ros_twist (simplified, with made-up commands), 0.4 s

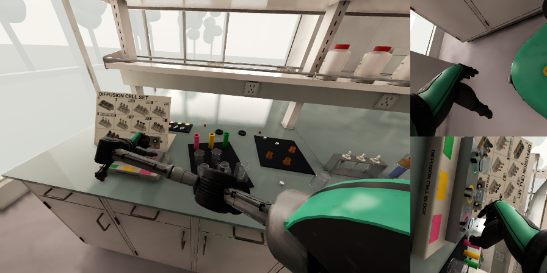R 647 -116 949, 8 -78 -62, 100 9 1, 33, tips 15 13 124, 15 80 126, 7 43 72, -10 41 62, -22 39 56. L 131 312 419, -13 16 -98, -99 7 14, 96, tips 15 12 123, 21 -106 124, 4 -106 125, -13 -107 122, -28 -104 102. Base. Head -32 28. Camera 121 -48 1344, 70 -47 -54, -53 -85 5

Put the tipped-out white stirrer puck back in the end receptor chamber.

right_twist: {linear: {x: 0.000, y: 0.000, z: 0.077}, angular: {x: 0.00, y: 0.00, z: 0.00}}
right_gripper: {position: 0.034}
right_thumb: {thumb_x: 0.000, thumb_y: 0.000, thumb_z: 0.000}
right_index: {index_x: 0.000, index_y: 0.000, index_z: 0.000}
right_middle: {middle_x: 0.000, middle_y: 0.001, middle_z: 0.003}
right_ring: {ring_x: 0.000, ring_y: 0.001, ring_z: 0.008}
right_little: {little_x: 0.002, little_y: 0.000, little_z: 0.004}
left_twist: {linear: {x: 0.000, y: 0.000, z: 0.000}, angular: {x: 0.00, y: 0.00, z: 0.00}}
left_gripper: {position: 0.096}
left_thumb: {thumb_x: 0.000, thumb_y: 0.000, thumb_z: 0.000}
left_index: {index_x: 0.000, index_y: 0.000, index_z: 0.000}
left_middle: {middle_x: 0.000, middle_y: 0.000, middle_z: 0.000}
left_ring: {ring_x: 0.000, ring_y: 0.000, ring_z: 0.000}
left_little: {little_x: 0.000, little_y: 0.000, little_z: 0.000}
cmd_vel: {linear: {x: 0.000, y: 0.000}, angular: {z: 0.000}}
head: {pan: 0.00, tilt: 0.00}
